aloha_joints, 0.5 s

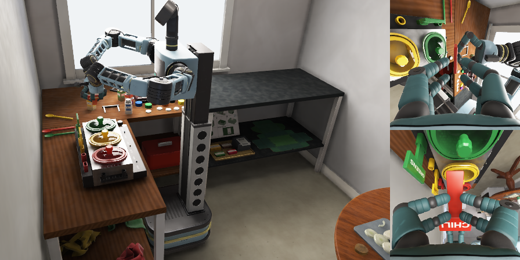R joints 102 44 -108 108 -54 41 45, 453 -2 259, 0 71 -71, -100 0 0, 13, tips 19 -14 108, 19 15 108, -19 15 108, -19 -15 108. L joints 107 56 -100 108 -48 58 -47, 453 74 343, 0 -70 -71, 1 -71 70, 20, tips 18 18 131, 19 -18 131, -19 -18 131, -19 18 131. Torso joints 753. Base. Camera 576 1622 1013, -34 -80 -49, -93 35 6
[1.868, 0.984, -1.739, 1.894, -0.845, 1.009, -0.823, 0.18, 0.018, 0.018, 0.131, 0.019, -0.018, 0.131, -0.019, -0.018, 0.131, -0.019, 0.018, 0.131, 1.773, 0.768, -1.882, 1.876, -0.951, 0.719, 0.792, 0.12, 0.019, -0.014, 0.108, 0.019, 0.015, 0.108, -0.019, 0.015, 0.108, -0.019, -0.015, 0.108, 0.753, 0.000, 0.000, 0.000]

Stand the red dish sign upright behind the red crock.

[1.829, 0.927, -1.755, 1.896, -0.880, 0.939, -0.814, 0.18, 0.019, 0.018, 0.131, 0.019, -0.019, 0.131, -0.019, -0.018, 0.131, -0.019, 0.018, 0.131, 1.771, 0.769, -1.881, 1.876, -0.951, 0.718, 0.790, 0.00, 0.019, -0.013, 0.107, 0.019, 0.012, 0.106, -0.019, 0.012, 0.106, -0.019, -0.012, 0.106, 0.753, 0.000, 0.000, 0.000]
